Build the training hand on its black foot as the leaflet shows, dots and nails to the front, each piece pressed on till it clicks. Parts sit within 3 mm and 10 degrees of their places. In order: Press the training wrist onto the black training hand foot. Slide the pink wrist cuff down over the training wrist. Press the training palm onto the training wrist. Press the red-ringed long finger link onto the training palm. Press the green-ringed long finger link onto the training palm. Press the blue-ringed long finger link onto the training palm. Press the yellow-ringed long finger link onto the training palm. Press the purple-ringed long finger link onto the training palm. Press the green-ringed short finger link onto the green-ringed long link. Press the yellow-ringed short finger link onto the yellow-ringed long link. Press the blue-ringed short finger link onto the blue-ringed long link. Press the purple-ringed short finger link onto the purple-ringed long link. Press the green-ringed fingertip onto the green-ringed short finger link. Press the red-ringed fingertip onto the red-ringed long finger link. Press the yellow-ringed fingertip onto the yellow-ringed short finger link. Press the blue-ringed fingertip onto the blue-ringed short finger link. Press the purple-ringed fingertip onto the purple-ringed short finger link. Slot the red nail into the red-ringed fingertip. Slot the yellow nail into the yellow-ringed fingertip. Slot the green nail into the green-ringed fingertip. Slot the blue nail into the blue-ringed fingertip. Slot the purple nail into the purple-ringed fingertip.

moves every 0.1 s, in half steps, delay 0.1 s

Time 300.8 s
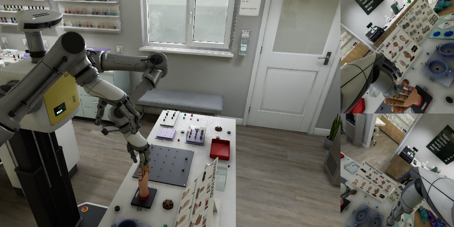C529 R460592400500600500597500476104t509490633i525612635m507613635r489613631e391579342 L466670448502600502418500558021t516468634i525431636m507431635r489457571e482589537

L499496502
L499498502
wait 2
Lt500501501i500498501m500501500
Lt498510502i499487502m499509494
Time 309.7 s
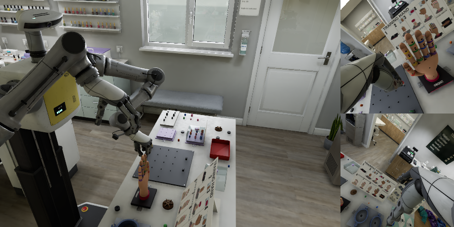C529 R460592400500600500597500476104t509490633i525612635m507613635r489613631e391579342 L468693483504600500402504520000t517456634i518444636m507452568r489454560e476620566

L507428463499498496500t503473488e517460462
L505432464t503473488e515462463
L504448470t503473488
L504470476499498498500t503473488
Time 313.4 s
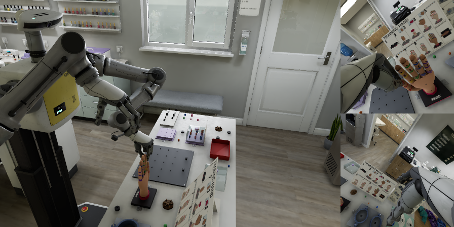C529 R460592400500600500597500476104t509490633i525612635m507613635r489613631e391579342 L471687472508600499402508519000t517456634i518444636m507452568r489454560e479616555

L499516504t503473488
L499516504t503473488
Lt503474488
Lt502474488
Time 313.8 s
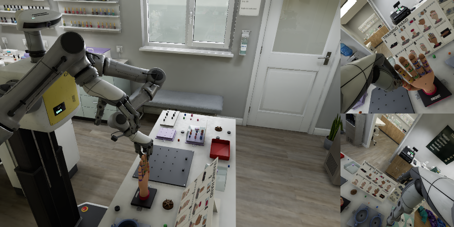C529 R460592400500600500597500476104t509490633i525612635m507613635r489613631e391579342 L471687472508600498402508519000t517456634i518444636m507452568r489454560e479617555

L501514504t503474488
Lt503474488
Lt503474488
L499510504t503474488
L499504504t503474488
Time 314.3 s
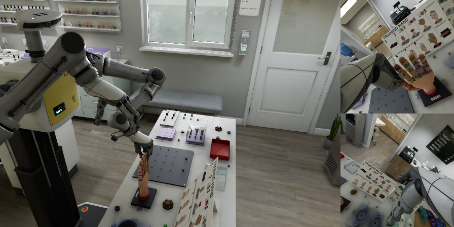C529 R460592400500600500597500476104t509490633i525612635m507613635r489613631e391579342 L471687472508600498402508519000t517456634i518444636m507452568r489454560e479617555

L501500504t503474488
L501496502t503474488
L499496502t503474488
Lt503473488
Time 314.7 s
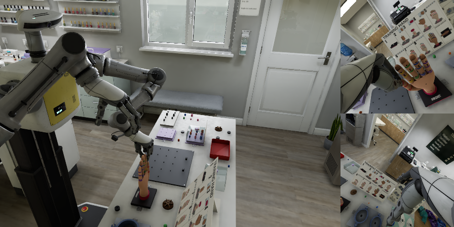C529 R460592400500600500597500476104t509490633i525612635m507613635r489613631e391579342 L471687472507600499402508519000t517456634i518444636m507452568r489454560e479617555

Lt503473488
Lt503473488
Lt502479491i504522490
L499500502t501493498i501508498
Lt500501500i500499500
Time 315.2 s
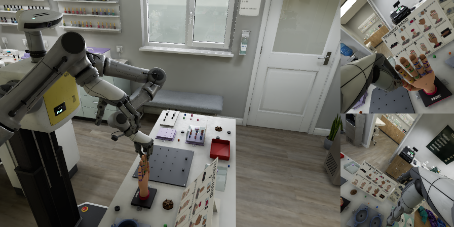C529 R460592400500600500597500476104t509490633i525612635m507613635r489613631e391579342 L471687472508600499402508519000t517457634i518444636m507452568r489454560e479617555

L499502502
Li500499500
Lt500499499i500497500
L497500503t500501499i500495500
L497498503t499505499i498485500m500501504r500501503
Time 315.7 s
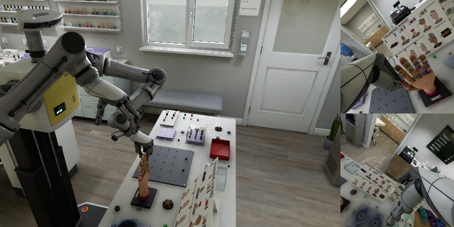C529 R460592400500600500597500476104t509490633i525612635m507613635r489613631e391579342 L471687472508600499402508519000t517460635i518444636m507452568r489454560e479617555

L499496502t499508500i498484498m500501507r500501506
L499492502t499506500i498486497m500502508r500501507
L500488506t499502500i499497499m500500506r500501506
L503482520t500499500i500503501m500500505r500501505
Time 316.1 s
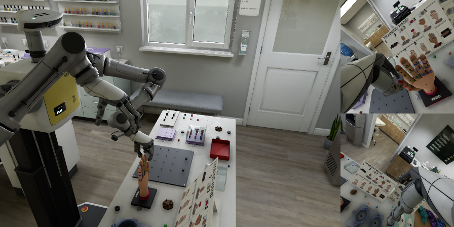C529 R460592400500600500597500476104t509490633i525612635m507613635r489613631e391579342 L471686472508600499402508519009t516467634i517429634m507454575r489455566e479616556

L509484541m500500502r500501504e500476539
L519506571501500502500m500500502e493476576
L528534598m500500502e480488605
L532548612499500504500e467494618
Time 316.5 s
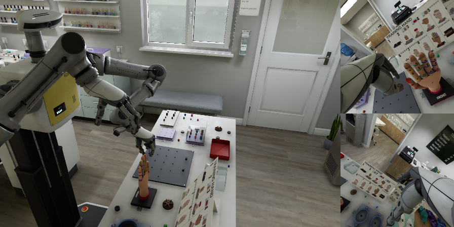C529 R460592400500600500597500476104t509490633i525612635m507613635r489613631e391579342 L474685482507600499402507519006t516466634i517433635m507454579r489456571e477613570

L530550614e462490614
L524548614501500502500e457488609
L516548614501502502500e451488602
L505548612e447490595
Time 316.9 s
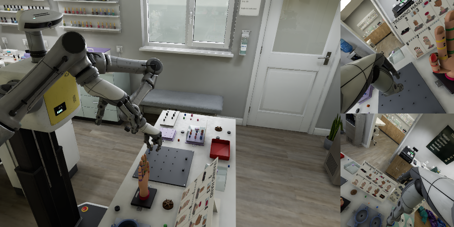C529 R460592401500600500597500476104t509490633i525612635m507613635r489613631e391579342 L480695503505600499402505519006t516466634i517433635m507453580r489456571e471611587

L494548616501500504500e442490592
L481546615e438490587
L475544614499500502500e436486579
L470544614499500502500e436488569
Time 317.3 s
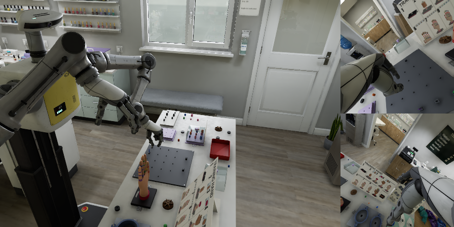C529 R460592401500600500597500476104t509490633i525612635m507613635r489613631e391579342 L479706529503600500402503520006t516466634i517433635m507453580r489456571e455609611

L470544614501500504500e437484565
L471542607e440486555
L474538596501500502500e450484544
L480526565
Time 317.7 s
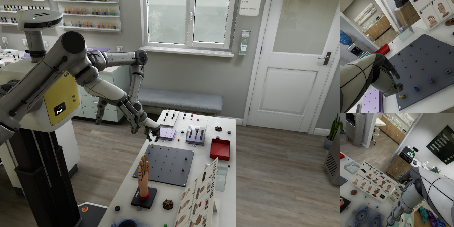C529 R460592401500600500597500476104t509490633i525612635m507613635r489613631e391579342 L473715552501600500402501520006t516466634i517433635m507453580r489456571e443605623

L488512534
L497502511
hold
hold
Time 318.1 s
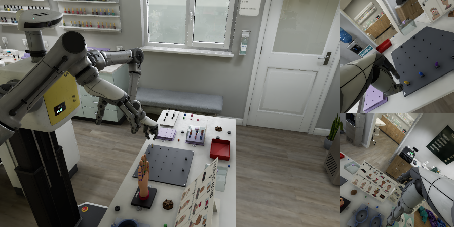C529 R460592401500600500597500476104t509490633i525612635m507613635r489613631e391579342 L471718559501600500402501520006t516466634i517433635m507453580r489456571e440605625

hold
hold
hold
L498498499
L497498497
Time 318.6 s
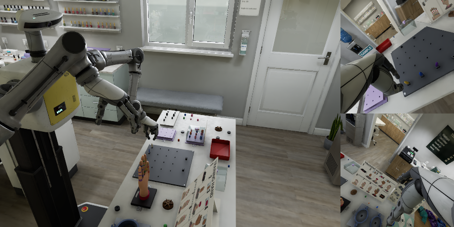C529 R460592401500600500597500476104t509490633i525612635m507613635r489613631e391579342 L471718558501600500402501520006t516466634i517433635m507453580r489456571e440605625

hold
hold
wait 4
L498502499
L499506496
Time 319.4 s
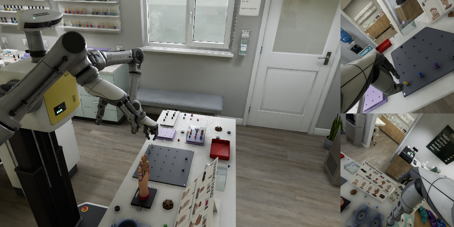C529 R460592401500600500597500476104t509490633i525612635m507613635r489613631e391579342 L471718558501600500402501520006t516466634i517433635m507453580r489456571e441605624

L500518494
L502530491
L500534494
L498530499
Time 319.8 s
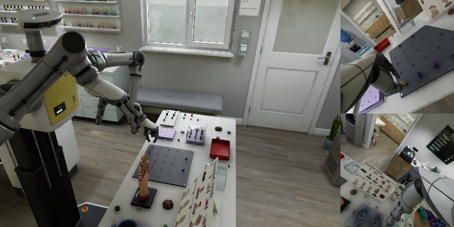C529 R460592401500600500597500476104t509490633i525612635m507613635r489613631e391579342 L471723556500600500402500520006t516466634i517433635m507453580r489456571e442610622

L498518501
L498508499
L498500501500498500500
hold
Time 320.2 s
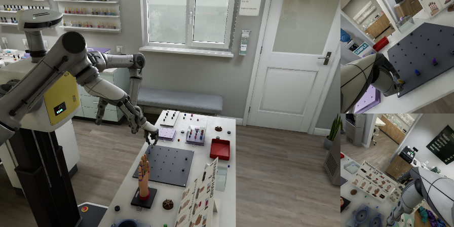C529 R460592401500600500597500476104t509490633i525612635m507613635r489613631e391579342 L471726556501600500402501520006t516466634i517433635m507453580r489456571e442612622

L498498501
hold
Lt500496500i500504500
hold
Li500504500
Lt500496500i500504500
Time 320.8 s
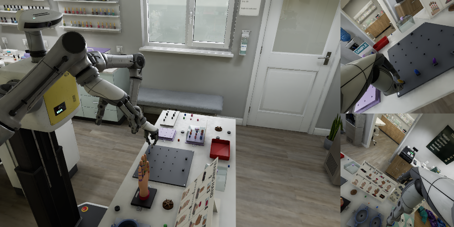C529 R460592401500600500597500476104t509490633i525612635m507613635r489613631e391579342 L471726557500600500402500519001t516463634i517436635m507453580r489456571e442612622

Li500504500
Lt501497500i501504500
Lt501496500i501504500
hold
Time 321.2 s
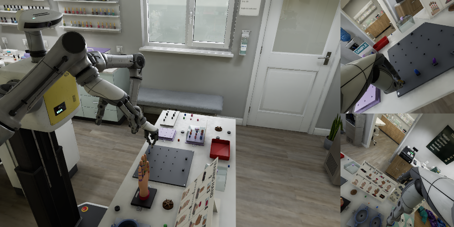C529 R460592401500600500597500476104t509490633i525612635m507613635r489613631e391579342 L471726557500600500402500519000t517459634i517440636m507453580r489456571e442612622

Lt501497500i500499500
Lt500496498i500506498
Lt501486494i502516493m500500497r500500498
Lt502477490i505527488r500500497
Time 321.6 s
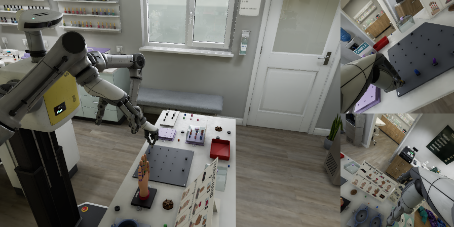C529 R460592401500600500597500476104t509490633i525612635m507613635r489613631e391579342 L471726557500600500402500519000t517457634i518441635m507453580r489456571e442612622

Lt502474488i505527486m500500496r500500497
Lt502475489i505526487m500500497r500500497
Lt502475488i505525487m500500497r500500497
L498494501t502475488m500500497r500500497
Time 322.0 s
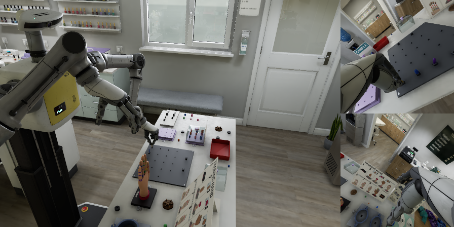C529 R460592401500600500597500476104t509490633i525612635m507613635r489613631e391579342 L471726557501600500402501519000t518456633i518444635m507453576r489456568e442612622

L498488501t503475488m500500497r500500497
L498482501t501483493i503519492m500500497r500499497e506486498
L496472499t500491497i502511496m500500497r500499497
L498466499t500491497m500500497r500499497
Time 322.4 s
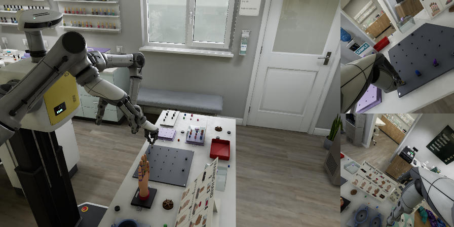C529 R460592401500600500597500476104t509490633i525612635m507613635r489613631e391579342 L471724557500600500402500519000t518455633i519443635m507453572r489456564e442611622

L498472501t500491497m500499497
L500482500t501490496i501512495r500499498
L498490499t501489496m500499498r499498499
Lt501489496m500499499
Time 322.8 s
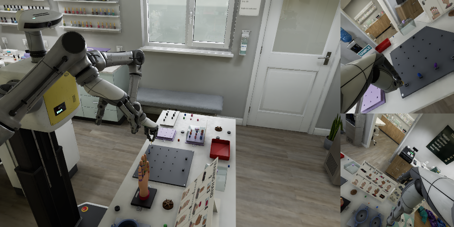C529 R460592401500600500597500476104t509490633i525612635m507613635r489613631e391579342 L471719557500600500402500519000t517456634i518443635m507452569r489454560e441607624

Lt501489496
Lt501489496
Lt501489496
L501498496t501489496
L505496488t501489496
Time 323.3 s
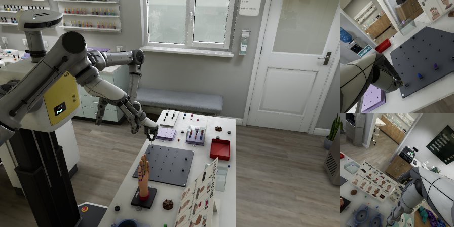C529 R460592401500600500597500476104t509490633i525612635m507613635r489613631e391579342 L471719557500600500402500519000t517456633i518443635m507451568r488453560e441607624

L514490465t501489496
L522486444499502498500t501489496e537510469
L531482430t501489496e549510458
L535482422499502498500t501489496e550514454
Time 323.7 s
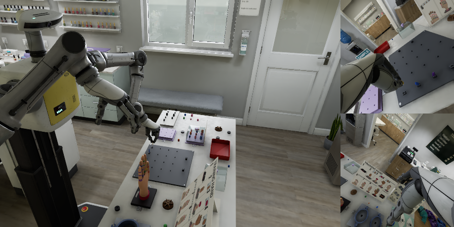C529 R460592401500600500597500476104t509490633i525612635m507613635r489613631e391579342 L476716547501600500402501520000t517456633i518443635m507451568r488453560e448608618

L535480420t500489496e549516450
L533480421498500499500t500489496e548512448
L533478421497502497500t500489496e548508446
L533480423t500489496
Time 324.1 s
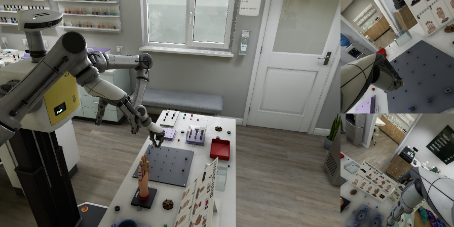C529 R460592401500600500597500476104t509490633i525612635m507613635r489613631e391579342 L482713532502600498402502521000t517456633i518443635m507451568r488453560e455611611

L531480423t500489496
L529478424499500496500t500489496
L524474425t500489496e538502442
L516470429499502496500t500489496e536496443
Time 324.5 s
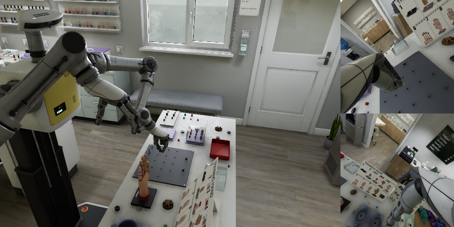C529 R460592401500600500597500476104t509490633i525612635m507613635r489613631e391579342 L490709514503600498402504521000t517456633i518443635m507451568r488453560e465613596

L507462432t500489496e534490448
L498458436t500489496e528492451
L488452439499500498500t500489496e525490456
L481448443499502496500t500489496e524488456
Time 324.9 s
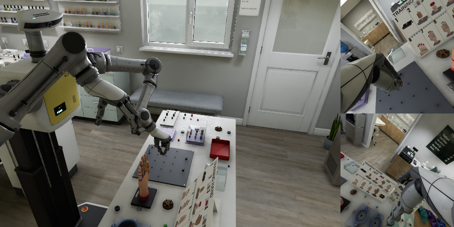C529 R460592400500600500597500476104t509490633i525612635m507613635r489613631e391579342 L491702502505600497403505522000t517456633i518443635m507451568r488453560e470611589

L473442445t500489496e523484455
L467438447t500489496e522482457
L463438448498500499500t500488496i502513495e521482453
L463438448t501486494i503516493e521482453
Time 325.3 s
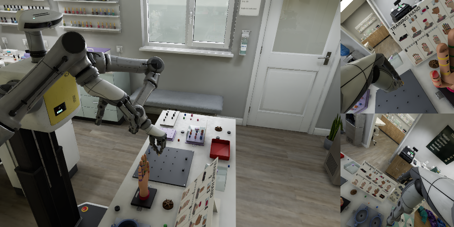C529 R460592400500600500597500476104t509490633i525612635m507613635r489613631e391579342 L485690490506600496403507523000t517456633i518443635m507451568r488453560e475608580

L465438447499502498500t500488495i502514494e521478447
L463438448499502498500t501486494i503516493e520476443
L463438448499502498500t500490497i502511496e518478443
L463438448t500488496i502512495e516476438
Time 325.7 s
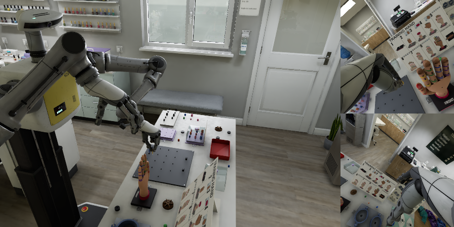C529 R460592400500600500597500476104t509490633i525612635m507613635r489613631e391579342 L478677479508600495403509523000t517456633i518444635m507451568r488453560e479604569

L466438449499500498500t500490497i502511496e515474438
L466442451499502498500t500490497e512470435
L471460460499502498500t500490497
L478482471t500490496
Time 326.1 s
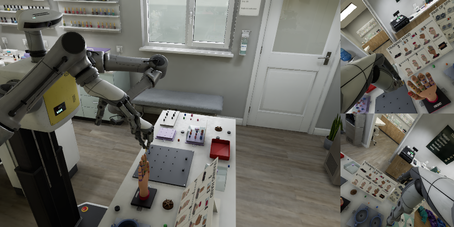C529 R460592400500600500597500476104t509490633i525612635m507613635r489613631e391579342 L471665468509599494404510525000t517456634i518443635m507451568r488453560e482599556

L488498487t500490496
L496506499t500490496
L499506504t500490497
Lt500490497
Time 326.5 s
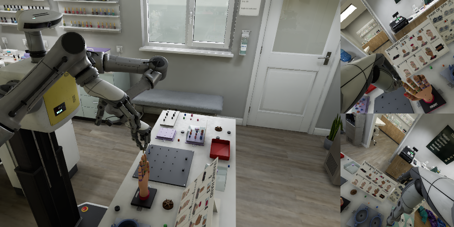C529 R460592400500600500597500476104t509490633i525612635m507613635r489613631e391579342 L470665466509599495404510525000t517456633i518443635m507451568r488453560e482599551

Lt500490497
Lt500490496
Lt500490496
Lt500490496
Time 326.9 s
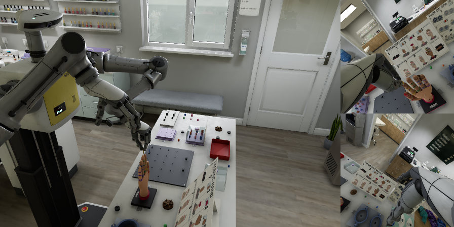C529 R460592400500600500597500476104t509490633i525612635m507613635r489613631e391579342 L470665465509599495404510525000t517456633i518443635m507451568r488453560e482600551

L499498504t500490497
L500498506t500490497
Lt500490497
Lt500490496
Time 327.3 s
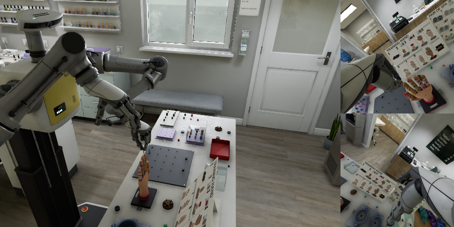C529 R460592400500600500597500476104t509490633i525612635m507613635r489613631e391579342 L470665466509599495404510525000t517456634i518443635m507451568r488453560e482599551

Lt500490496
Lt500490496
Lt500490497
Lt500490497
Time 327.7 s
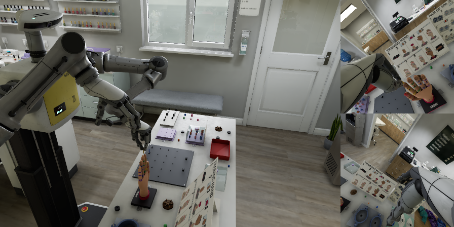C529 R460592400500600500597500476104t509490633i525612635m507613635r489613631e391579342 L470665466509599495404510525000t517456633i518443635m507451568r488453560e482599551

Lt500490497
Lt500490496
Lt500490496
Lt500490496
Lt500490497
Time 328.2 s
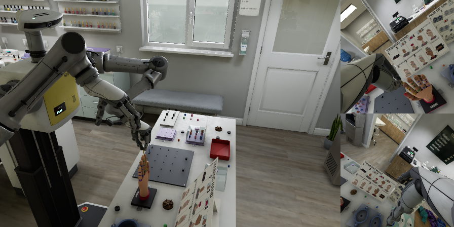C529 R460592400500600500597500476104t509490633i525612635m507613635r489613631e391579342 L470665466509599495404510525000t517456633i518443635m507451568r488453560e482599551

Lt500490497
L499500502t500490497
L499506502498498501500t500490496
L499512502t500490496
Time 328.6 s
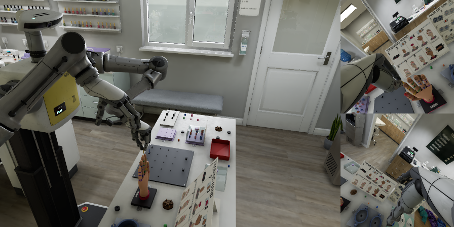C529 R460592400500600500597500476104t509490633i525612635m507613635r489613631e391579342 L470665466509599494404510524000t517456634i518443635m507451568r488453560e482600551

L499516502t500490496
L499516502t500490497
L497514503t500490497
Lt500490497
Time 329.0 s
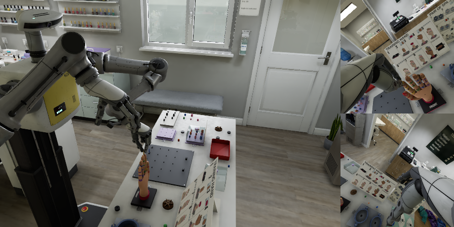C529 R460592400500600500597500476104t509490633i525612635m507613635r489613631e391579342 L470668466509599494403510524000t517456633i518443635m507451568r488453560e482602551

L499502502t501490496
L499500502t501490496
Lt501490496
Lt501490497
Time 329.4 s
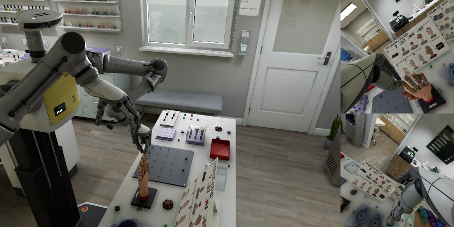C529 R460592400500600500597500476104t509490633i525612635m507613635r489613631e391579342 L470670466509599494403510524000t517456633i518443635m507451568r488453560e482603551

Lt501490497
L499500502t501490497
L499502502t501490496
L499506502t501490496
L499512502t501489496i502513494
